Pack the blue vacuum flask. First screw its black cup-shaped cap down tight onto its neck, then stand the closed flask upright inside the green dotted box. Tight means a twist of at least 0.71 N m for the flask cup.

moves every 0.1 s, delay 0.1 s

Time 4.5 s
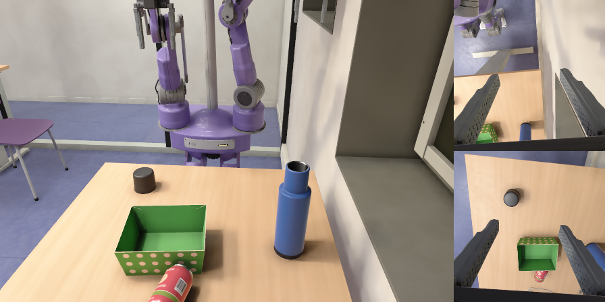C528 R449546495500600500600500492080e440542569 L572536561500600500600500492080e506532600

hold
R499504499500498500500 L499501495499500500500
R498509499500496500500 L498502488498500500500
R496518498500492500500 L496505477496499500500
R494526496500488500500 L495507466493499501500
R493533495500485500500 L493508456491499501500
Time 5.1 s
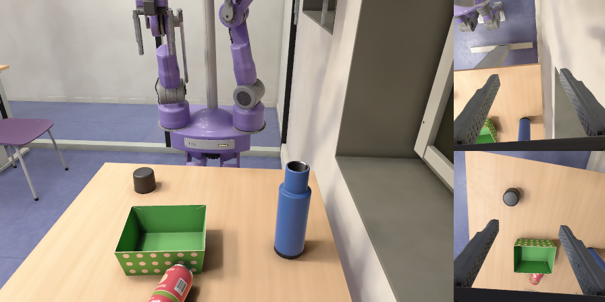C528 R448554494500600500600500503080e438536581 L571538552500600494600500493080e507531602

R492538495500483500500 L492509449490499501500
R491541495500482500500 L491511446489498501500
R491541495500481500500 L491511445489498501500
R491541494500481500500 L491513445488499500500
R491541494500481500500 L490515445488499500500
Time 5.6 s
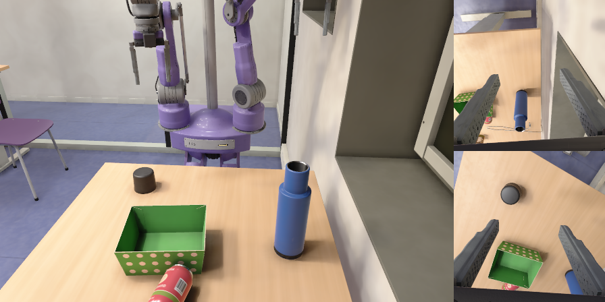C528 R443575491500600500593500536080e436532591 L566544524499597476600500495080e511531605

R491541494500482500500 L489519448488498501500
R491541494500482500500 L489522449488498501500
R491541494500481500500 L488526452488498501500
R491541494500481500500 L488529454488498500500
R491541494500481500500 L487532457487499500500
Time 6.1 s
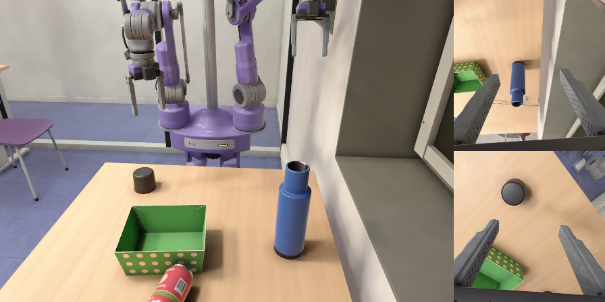C528 R438597488500600500575500566080e435532592 L560557498499590457600500499080e513530609

R491541495500482500500 L486535460488499500500
R491541495500482500500 L486537463488498500500
R491541494500481500500 L486539465488498500500
R491542494500481500500 L486541467489499500500
R491541494500482500500 L486541468489499500500
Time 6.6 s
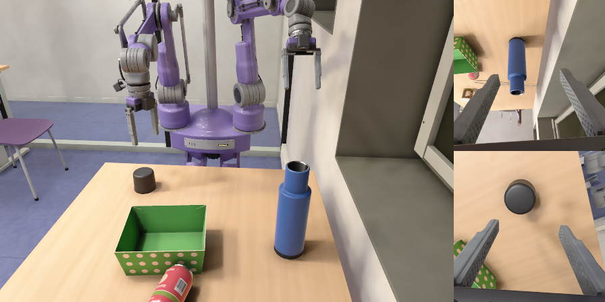C528 R434619485500600500549500587080e435534586 L553577478501579439600500501080e515530613

R492538494500483500500 L486541469489498500500
R493535495500484500500 L486541469490498500500
R494528496500487500500 L486541469490499500500
R495520497500491500500 L486541469489499499500
R497512498499495500500 L486540469489499499500
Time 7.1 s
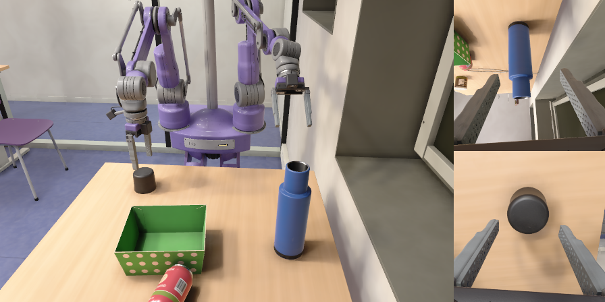C528 R430636483500600501524499597080e434537579 L545599461503565424600500504080e520530606

L486539469490499500500
L487539468490498500500
L488539466489498499500
L490533465490499499500
L493525466491499500500
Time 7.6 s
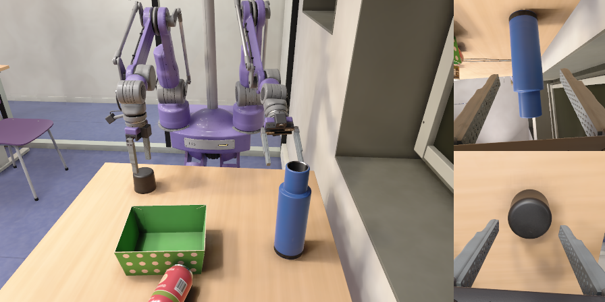C528 R430637483500600500523500597080e434537579 L539619443506549413600500507080e524533582

L497516470493499500500
L500508477495499500500
L501503486
hold
hold
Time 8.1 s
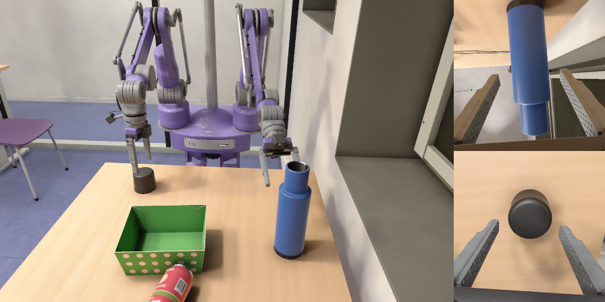C528 R430637483500600500523500597080e434537579 L538623433507542410600500508080e525537570

hold
L500500500
R500502500 L500501498
R500508501 L500502493
R500517501501500501500 L500503487500500499500
R500526500 L501505478
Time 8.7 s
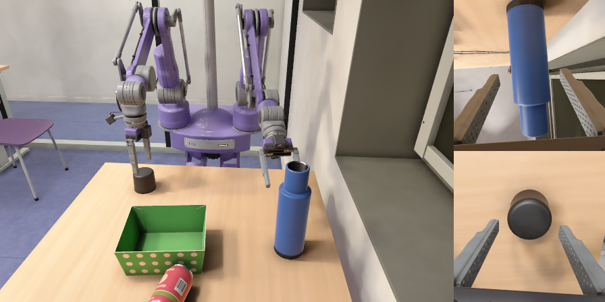C528 R430640483500600500523500597080e434537577 L538624431507542410600500508080e525538567

R500531499 L502507470
R500528500 L503508466
R500520500 L503507466
R500510500 L502506469
L502505473
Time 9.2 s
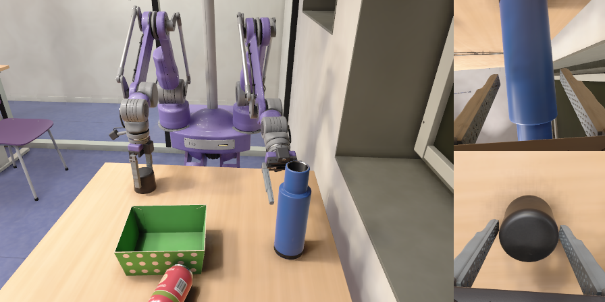C528 R430653483499600501523500597080e434540571 L539627415508542410600500508080e527546555

L502504479
L501503485
L500502493
L500500498
R500500500500500500460 L500500500499500500460
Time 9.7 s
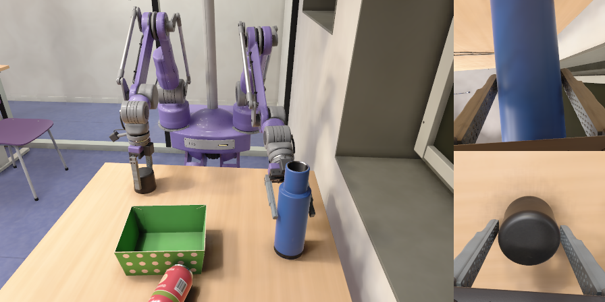C528 R430653483499600501523500597080e434540571 L540629407508542410600500508080e527550550

R500500500500500500460 L500500500500500500460
R500500500500500500460 L500500500500500500460
R500500500500500500460
R500500500500500500490
R500500500500500500490
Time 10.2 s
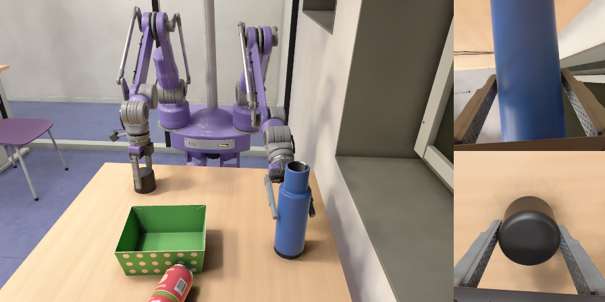C528 R430653483499600501523500597072e434540571 L540629407508542410600500508080e527550550

R500500500500500500490
L500500500500500500460
L500500500500500500490
L500500500500500500490
L500500500500500500490
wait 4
R500495500500497500500 L500493500500502500500
R500488500500494500500 L498485502500503500500
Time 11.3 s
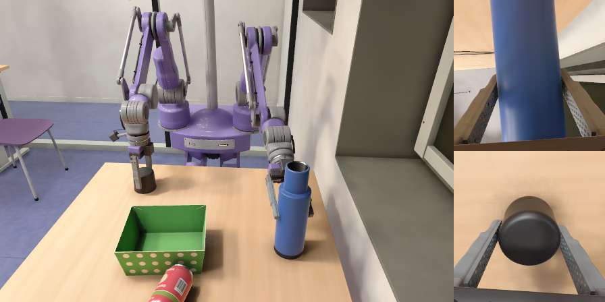C528 R430652483499600501521499598072e434540572 L540628406507542410600500507073e527550550

R502480500499490500500 L488483512500506500500
R505474499499486500500 L476485524500509500500
R510469498500483500500 L467489534499510500500
R514467497500482500500 L462493538500511501500
R517467496500481499500 L460497540500511501500
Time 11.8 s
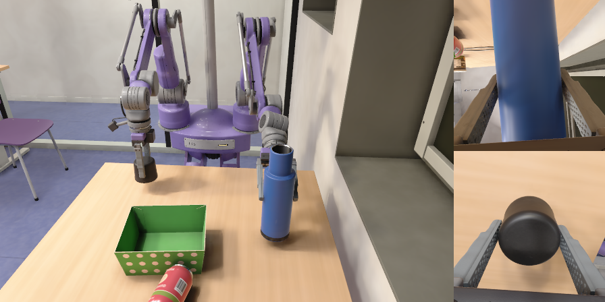C528 R434638482499600500496500600072e435537578 L527622419493542410600500492073e525542562

R518468495500481499500 L460498540500511500500
R518468495500481500500 L459499540500511500500
R519468495499481500500 L459500540500511500500
R519467495499481500500 L460500541500511500500
R520467495500481500500 L461500540500511500500
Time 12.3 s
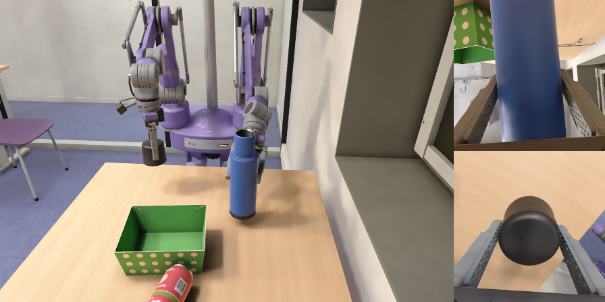C528 R444621479500600499461500592072e436536581 L506622441475542413596500472073e523535575

R520468495500481500500 L462501538500510500500
R519468495500481499500 L464501536500510500500
R519468495500481499500 L467502534500510500500
R519468495500481500500 L470504531500509500500
R520468494500480500500 L475507526500508500500
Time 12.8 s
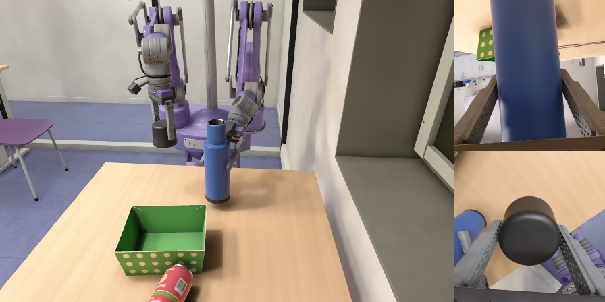C528 R454603476500600500431500573072e438536579 L487623459460542418590500456073e522532585

R520468494500480500500 L481510520500507500500
R520469495500481500500 L488513512501506500500
R519470495500481500500 L495515504501505500500
R520472494500481499500 L500510500
R521475494500481499500
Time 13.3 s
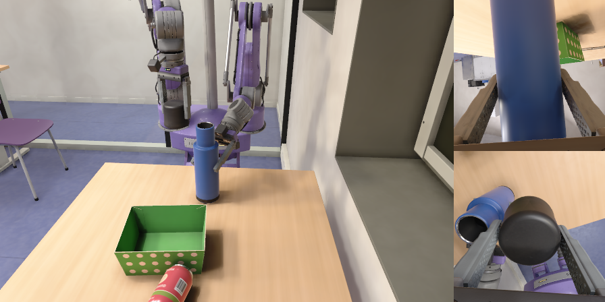C528 R464587474500600500410500544072e442540572 L481629465452542423585500448073e521533581

R522479494500481500500
R523484494500481500500
R527494493500481500500
R528503492500481500500
R526511493500483500500
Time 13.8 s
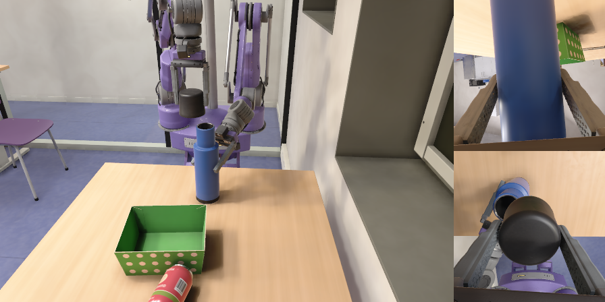C528 R478581470500600500400500510072e449547563 L482629465452542423585500448073e521533581

R521516494500485499500
R512516496500488499500
R505513498500492499500
R501507500500496500500
hold
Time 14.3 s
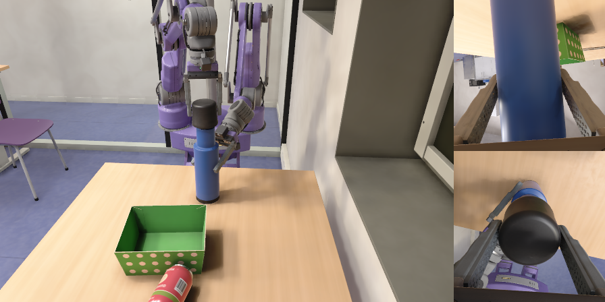C528 R483588469500600500400500491072e450548562 L482629465452542423585500448073e522533581

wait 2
R500501500
R501503499
R501505499
R501505499
R500505500
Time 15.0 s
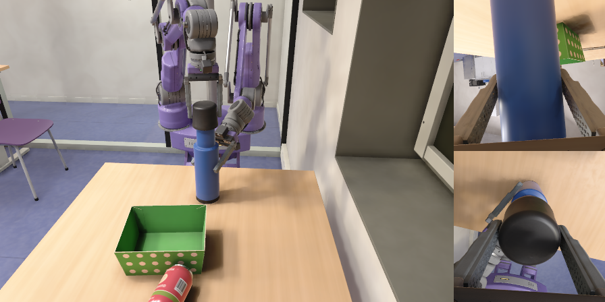C528 R484589468500600500400500491072e450547563 L482629465452542423585500448073e521533581

R500505500
R500505500
hold
hold
hold
